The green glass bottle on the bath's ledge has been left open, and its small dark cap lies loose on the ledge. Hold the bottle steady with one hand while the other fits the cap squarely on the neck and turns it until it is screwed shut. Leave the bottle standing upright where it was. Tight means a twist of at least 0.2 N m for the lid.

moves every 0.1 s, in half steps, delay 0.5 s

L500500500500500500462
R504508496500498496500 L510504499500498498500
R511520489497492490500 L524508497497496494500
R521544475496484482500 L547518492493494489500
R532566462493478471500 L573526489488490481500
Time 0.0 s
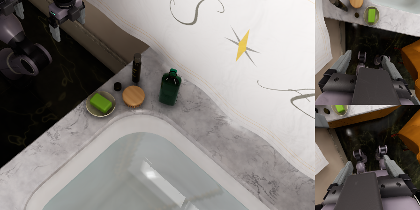C560 R405777471501600501432501427094e348735429 L451787478500600500432499427094e457743549

R539582453492472463500 L595532485487488475500
R545586451489470461500 L603534484485486474500
R545586451489468461500 L605536484485486474500
R545586451489468459500e464558454 L607536486485484474500
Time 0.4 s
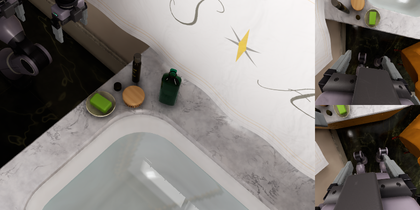C560 R407782469508600499436504423094e347737426 L456788477504600497434500425068e458744550

R545586451489468459500e463562456 L607534486485486474500e508516501
R545584453489468459500e465572460 L607534486485486474500
R543584455491468459500e464578464 L607532486485486472500
R543584455491470459500 L605534486485484472500
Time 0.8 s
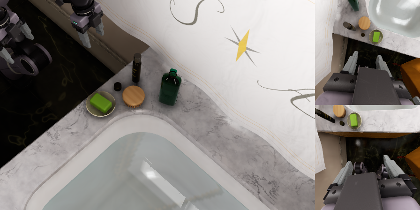C560 R416800459535594496457513411094e342748415 L476796474522597488441503419056e460748552

R543582453489470457500 L605532486483484472500
R543582453489470457500 L605532486483486474500
R541580453489470459500 L603532486485486474500
R539578455489470461500 L597530487485486474500
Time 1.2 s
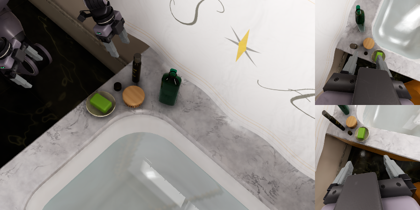C560 R425818449561579501483515403094e334763407 L499803471541589482451505413056e462752551

R532566462492476467500 L579524489487488477500
R521546473495484476500e491564509 L553516492490492485500
R512522484496492486500e493540507 L530508495
R498502500500500500500 L492498501502502502500
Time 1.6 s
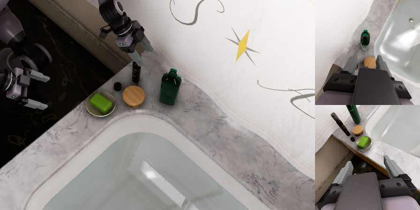C560 R433833441579561510506509401094e329777404 L518809468557579478460503408056e463757549

hold
hold
hold
hold
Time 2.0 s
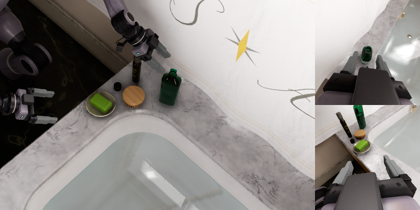C560 R438843435586547519521502402094e327791404 L533814466569569477468500405056e463765542

R500496498500500500500
R502490496
R505484493
R507484495
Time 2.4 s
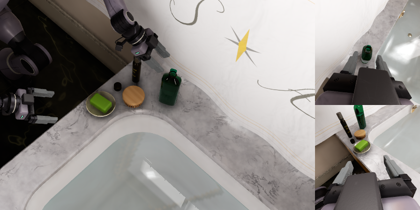C560 R438843435586547519521501402094e327791404 L531813467567570477467501406056e463764543

R504492498
hold
hold
hold
R500508500498498504500 L504504500
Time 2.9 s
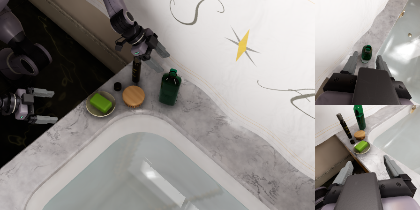C560 R438841434586546519521501402094e327788404 L531813466567570477467501406056e463764543

R498520498497496510500 L508508497
R498532496494494519500 L517514494500498498500
R495540495493494523500 L523520491498498498500
R497536494492496521500 L529526489
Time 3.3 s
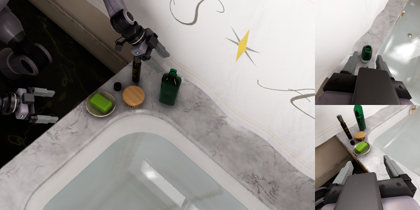C560 R439840434586547519521501402094e328788404 L531813466567570477467501406056e463764543

R497526494494496517500 L531526488498500498500
R498512496 L529524489
L527522491500498498460
L519516492500498498460
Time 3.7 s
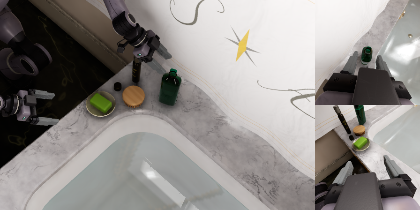C560 R438846433580557520525500403094e335778406 L534815465568570477467501405056e462767540

L511512495500500498460
L508504499
L502502500500500500460
L500500500500500500479
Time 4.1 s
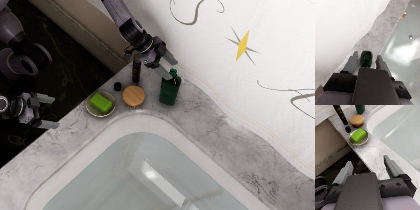C560 R438849433575563520526500404094e341772408 L541821463569569477468500405056e459774532

hold
hold
hold
hold
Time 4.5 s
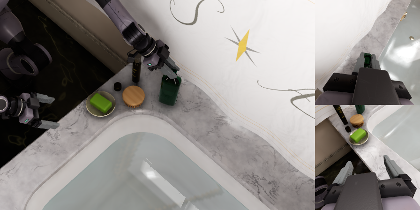C560 R438849433575563520526500404094e341772408 L542822462569568477468500405017e458776529

hold
hold
hold
L500490502
L500478500
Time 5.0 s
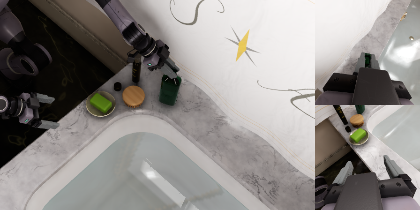C560 R438849433575563520526500404094e341772408 L542822462570568477468500405017e458776529

L502454500
L498436496498500500500
L487432491498504500500
L474444483500510498500
L452464469500518498500
L431480458500524500500
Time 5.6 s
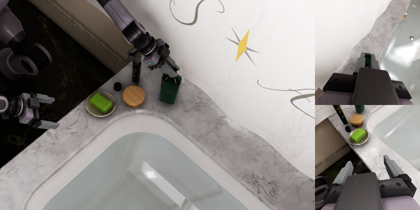C560 R438849433575563520526500404094e341772408 L543818462569568477468501405017e458774530

L415492447498528500500
L411494446498530500500
L410498450500532500500
L406496455500532500500
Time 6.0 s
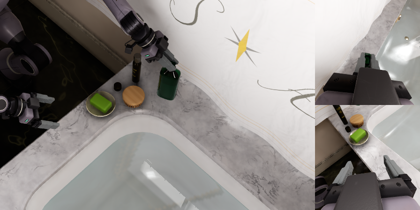C560 R438849433575563520526500404094e341772408 L537807459568568472461501408017e459767534

L403498465500532500500
L400498471500532500500
L399498478500532500500
L397498480500532500500
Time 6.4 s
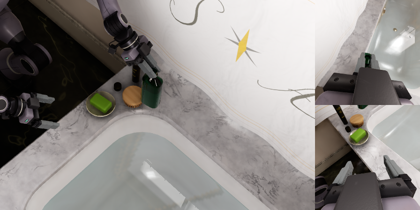C560 R438849433575563520526500404094e341772408 L518806448560568458443500418017e461762539

L397496482500530500500
L397496482500530500500e499488506
L395498482498532500500e496484502
L395498482498532500500e496488498
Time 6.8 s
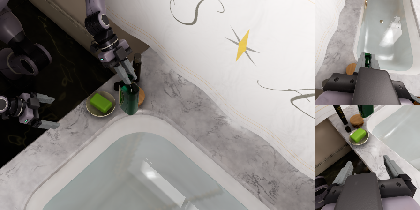C560 R438849433575563520526500404094e341772408 L497807442548568445425500434017e462760543

L399500483500530500500
L408504485500528500500
L428518488500522500500
L453536493500514500500
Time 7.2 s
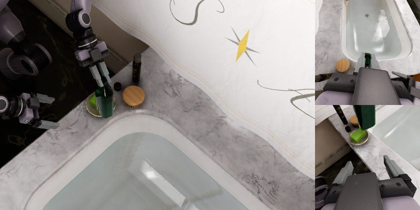C560 R438849433575563520526500404094e341772408 L476806438535568436412500452017e462757545

L477550497500508500500
L492554499
L500546502
L500532502
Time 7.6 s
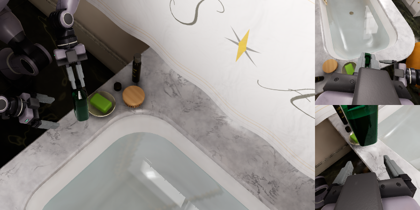C560 R438849433575563520526500404094e341772408 L457808435522568430405500470017e461757543

L500518502
L500512500
L502506500
hold
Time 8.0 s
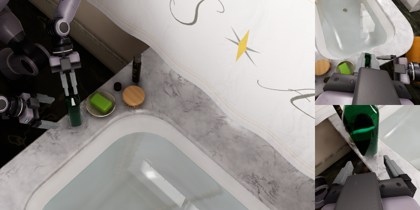C560 R438849433575563520526500404094e341772408 L454819435519568429404500474017e462763541

L500504502
hold
hold
hold
